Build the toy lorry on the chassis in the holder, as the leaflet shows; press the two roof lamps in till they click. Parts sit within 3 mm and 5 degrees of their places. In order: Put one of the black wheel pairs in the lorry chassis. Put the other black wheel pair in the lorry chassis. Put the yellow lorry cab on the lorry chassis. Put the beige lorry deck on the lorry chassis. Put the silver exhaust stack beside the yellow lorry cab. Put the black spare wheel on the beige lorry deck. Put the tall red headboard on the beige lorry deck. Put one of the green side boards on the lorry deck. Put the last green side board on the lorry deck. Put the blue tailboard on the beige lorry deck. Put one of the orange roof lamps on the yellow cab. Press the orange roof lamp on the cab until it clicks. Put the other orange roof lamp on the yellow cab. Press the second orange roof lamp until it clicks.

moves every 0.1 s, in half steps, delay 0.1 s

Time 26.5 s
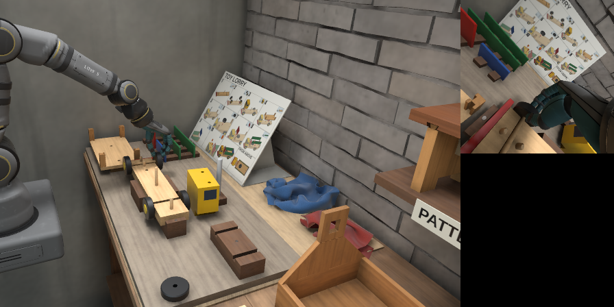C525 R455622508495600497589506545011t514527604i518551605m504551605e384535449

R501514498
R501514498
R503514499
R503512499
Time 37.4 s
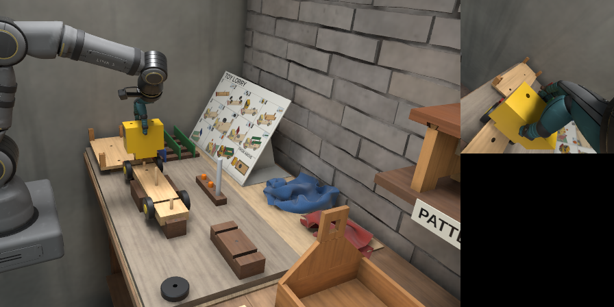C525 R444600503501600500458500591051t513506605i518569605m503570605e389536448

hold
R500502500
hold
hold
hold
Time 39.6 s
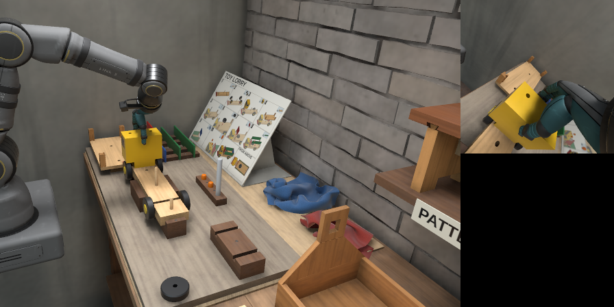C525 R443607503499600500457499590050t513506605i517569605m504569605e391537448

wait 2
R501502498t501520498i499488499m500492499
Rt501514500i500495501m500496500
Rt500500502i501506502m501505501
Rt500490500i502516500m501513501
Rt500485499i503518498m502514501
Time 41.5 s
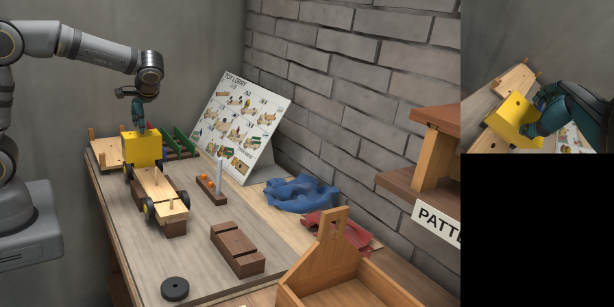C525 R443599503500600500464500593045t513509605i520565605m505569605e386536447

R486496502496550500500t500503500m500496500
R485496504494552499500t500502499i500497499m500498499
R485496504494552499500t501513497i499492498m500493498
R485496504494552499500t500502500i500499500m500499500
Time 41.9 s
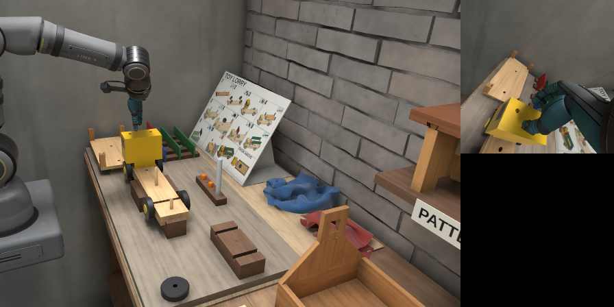C525 R440598504500600496493504600033t513516604i520561605m505562605e377534443

R486496502496552500500t500499501i500502501m500501501
R486496502496552500500
R486496502496552500500
R486498502495552502500
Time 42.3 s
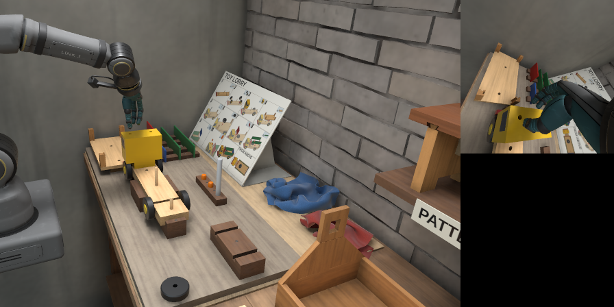C525 R437597504498600493522507597032t513517605i520562605m505562605e370534440

R486498502495552502500
R488498503495552502500
R488496503495552502500
R488496503496552503500
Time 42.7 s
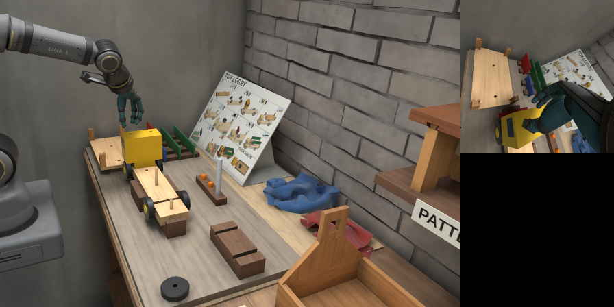C525 R435597505495599491548510587032t513517605i520562606m505562605e364535439

R486496502496552505500
R486498502496552505500
R486498502496552505500
R488498501496552505500
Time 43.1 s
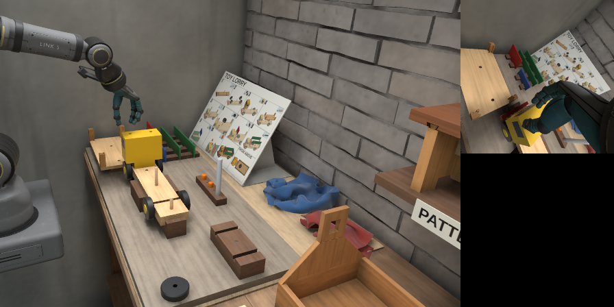C525 R432596505490599491570513570032t513517605i520562606m505562605e360536440

R488498501496552503500
R488496501497552505500
R486496502497552505500
R486496502497552505500
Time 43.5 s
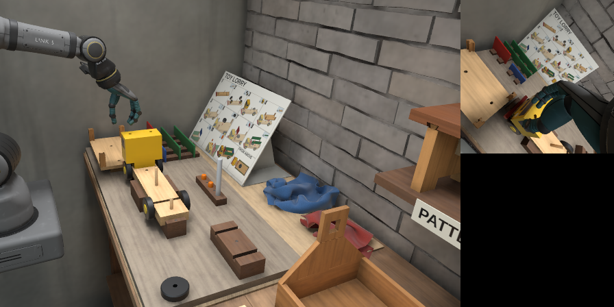C525 R430596505486599492585516550032t513517605i520562606m505562605e358536442

R486498502497552505500
R488498501499552506500
R488498501499552506500
R487498500500552504500
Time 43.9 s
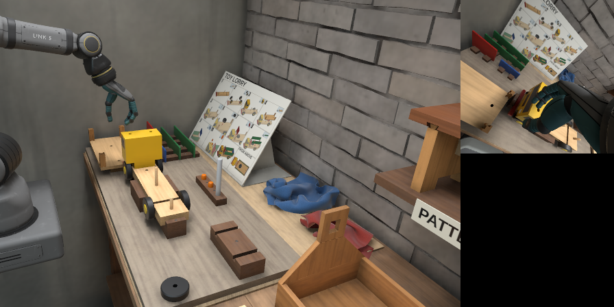C525 R428596506481598496595519524032t513517605i520562606m505562605e356537444

R487498500500550504500
R487498500500550504500
R487496500499552506500
R487498500501552507500
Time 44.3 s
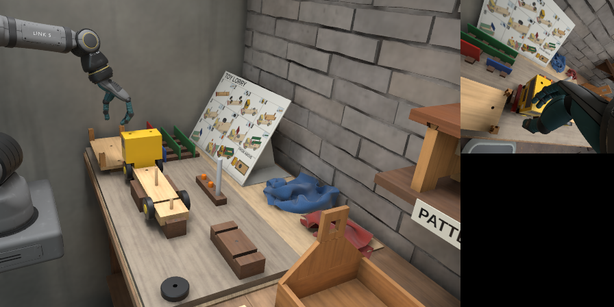C525 R425595506479598501598521497032t513517605i520562606m505562605e356537447

R487496500501552507500
R487498499502552505500
R487496499502552505500
R485498500502552505500
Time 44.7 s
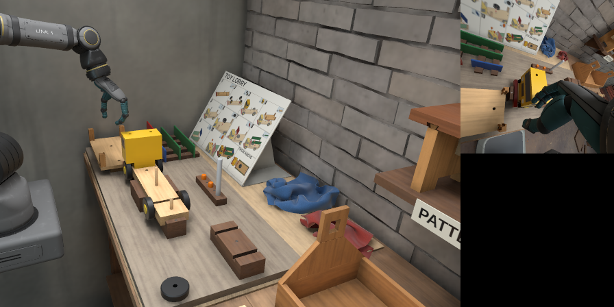C525 R423595507476597508592525469032t513517605i520562606m505562605e357537449

R485498500502550505500
R485498500502550505500
R485498500504550506500
R487498500505552504500
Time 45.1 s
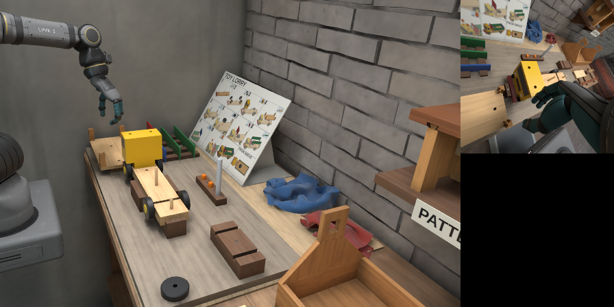C525 R420595507478596517577528443032t513517605i520562606m505562605e359537451

R485504500505552504500
R485514500505552504500
R485530500505552504500e512500508
R485546500505552504500
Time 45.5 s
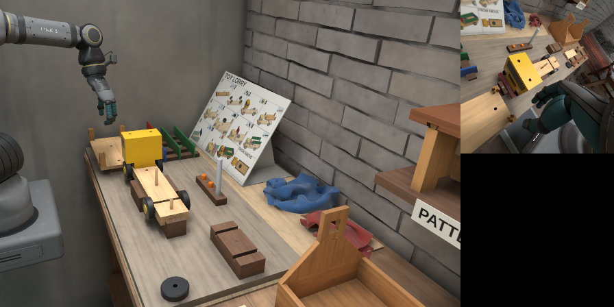C525 R418595507481595524560531426032t513517605i520562606m505562605e359537453

R485558500505552504500
R485562500505552503500
R484564501505552503500
R485564500505550503500
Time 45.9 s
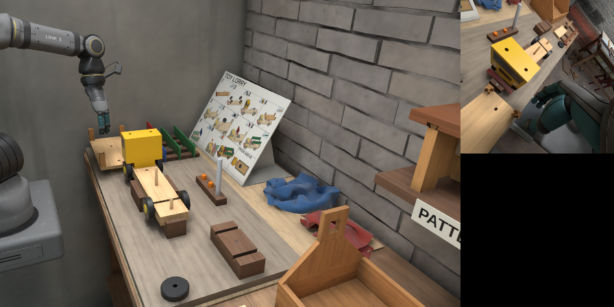C525 R415603508487594532536534413032t513517605i520562606m505562605e361537454

R485564500504546502500
R487560499504540500500
R491554500504530500500
R496546500
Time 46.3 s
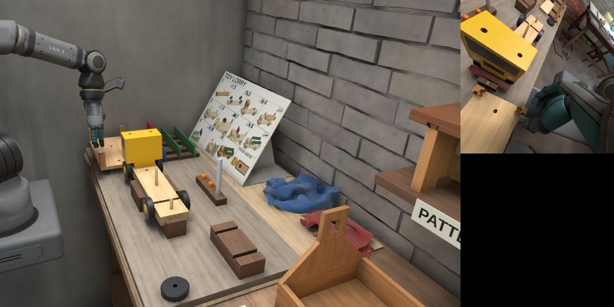C525 R413613508496593536512536408032t513517605i520562606m505562605e361538457

R498530499502508501500
R501516498
hold
hold
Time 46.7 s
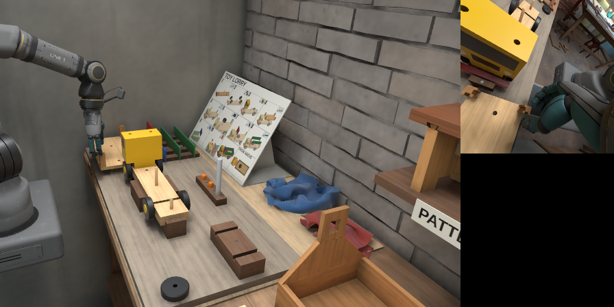C525 R412619508498593538504538407032t513517605i520562606m505562605e361538459

hold
hold
hold
hold
R503500499
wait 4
R503498499
hold
hold
R501510498
R501524498
R501536498
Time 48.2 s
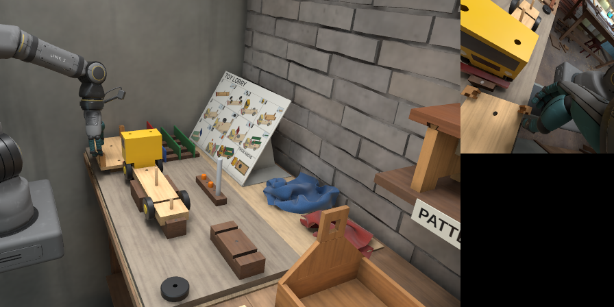C525 R412620508498593538505538407032t513517605i520562606m505562605e361538459

R503544499500502500500
R503546499
R503544499
R501540498
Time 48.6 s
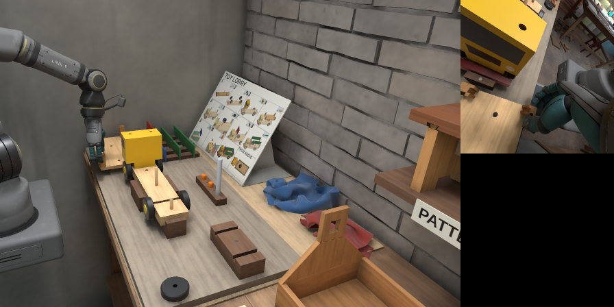C525 R412627508499593538504538407032t513517605i520562606m505562605e360540464

R501536498
R501526498
R503518499
R503510499
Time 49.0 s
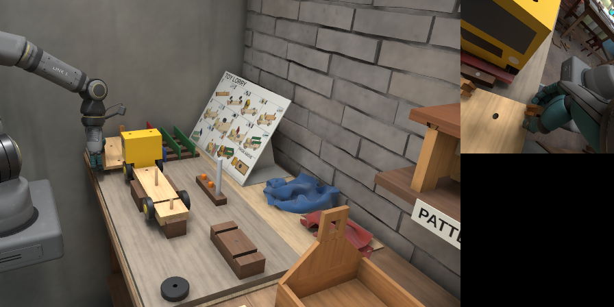C525 R412632508499593538504538407032t513517605i520562606m505562605e360541467

hold
hold
hold
Rt500504500i500496500m500497500
R501500498t500506500i500494500m500495500
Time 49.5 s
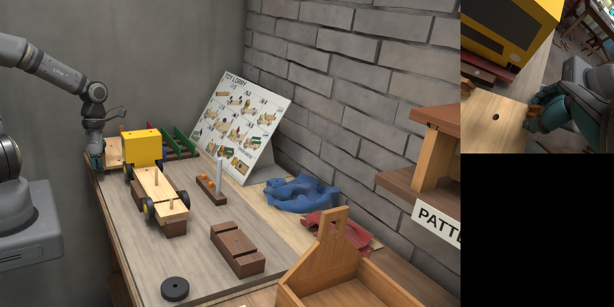C525 R412633508499593538504538407031t513518605i520561606m505561605e360542467

Rt500506500m500495500
Rt500501500i500494500m500495500
Ri500494500m500495500
R503500499i500494500m500495500
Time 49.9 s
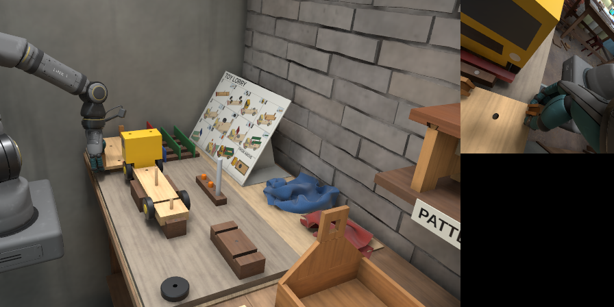C525 R412633508499593538504538407021t513521605i520554606m505555606e360542467

Ri500499500m500494500
Ri500500499m500494499
Rm500494499
Rm500495500
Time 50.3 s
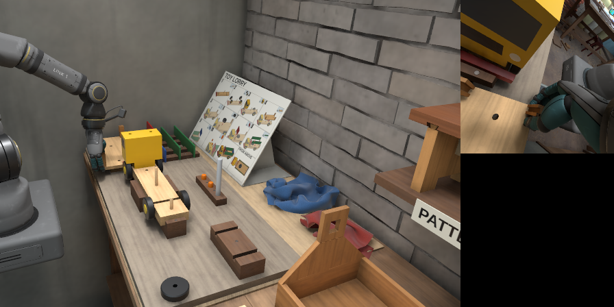C525 R412633508499593538504538407019t513520605i520554606m505549605e360542467

Rm500496501
Rm500496500
Rt500505499i499498500m500499499
Rt501510498i499496499m500499498
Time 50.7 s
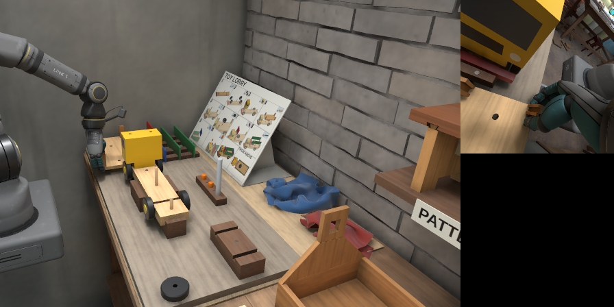C525 R412633508499593538504538407016t513520605i520554605m505545606e360542467

Rt501513497i499494499m500498498
Rt501510498i499494498m500497498
Rt501507498i499493498m500496498
Rt501507498i499491497
Rt501509497m499496498
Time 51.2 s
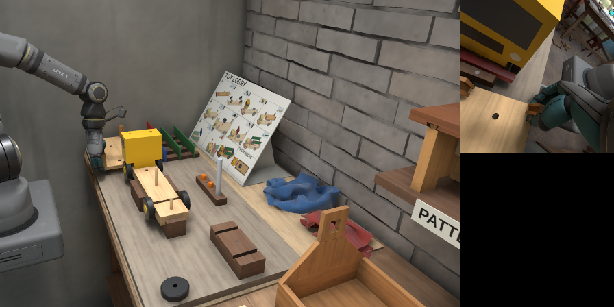C525 R412633508499593537504537407008t513528603i521553605m505543604e360542467

Ri498491497
Rt501504499i498494498m500499500
Ri498493498
R501496498
R503492499t501506498i499491497
R503480499t501508498m500499500
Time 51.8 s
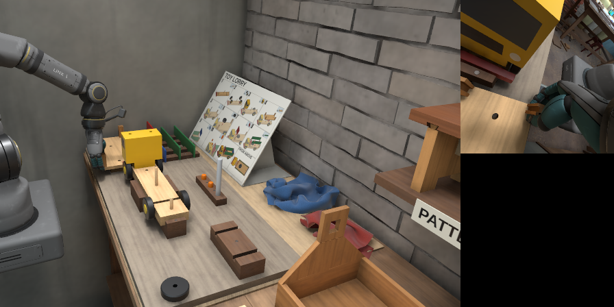C525 R412633508499593537504537407007t513528603i520554605m505541603e360542467

R503464499i498490497e510486474
R504446495t500504499i498493498m500501500
R507428490
R511410485
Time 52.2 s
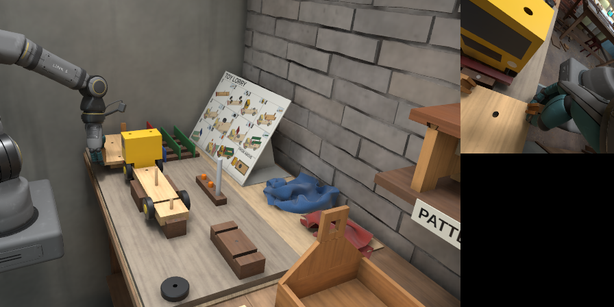C525 R412628508499593537504537407008t513528603i520554605m505542603e360540464

R515394478t500505499i498491497
R518382475t500507498i498490497m500499500
R519378474t500509497i498489496m500498499
R520380472
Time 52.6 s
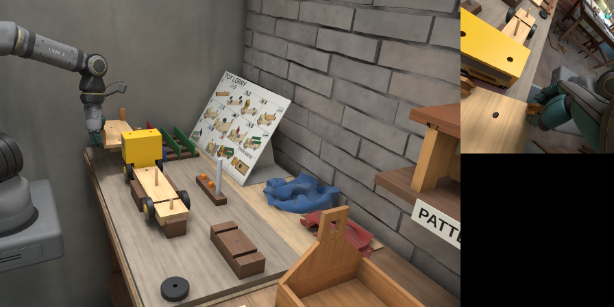C525 R414611504499593537504537407008t513528603i520554605m505542603e361537456

R520390472i499488496m500497499
R522410466
R527432462
R534456450
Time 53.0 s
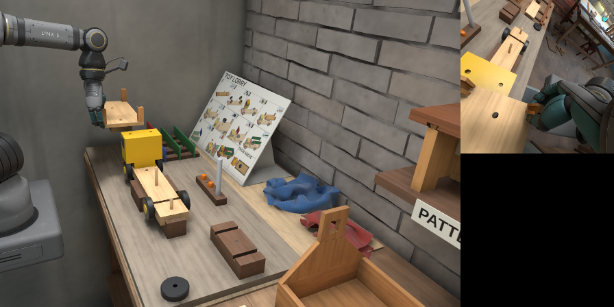C525 R417595500499593537504537407007t513528603i521553605m505542603e357538454

R542476438501502498500
R553490423
R562496410
R569500400
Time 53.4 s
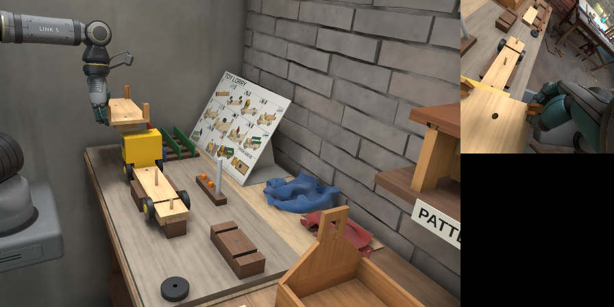C525 R425591488500593537503537407007t513528603i521553605m505542603e356538453

R571500394501502498500
R573500391
R574500389t500509498m500499500
R574500389501502498500
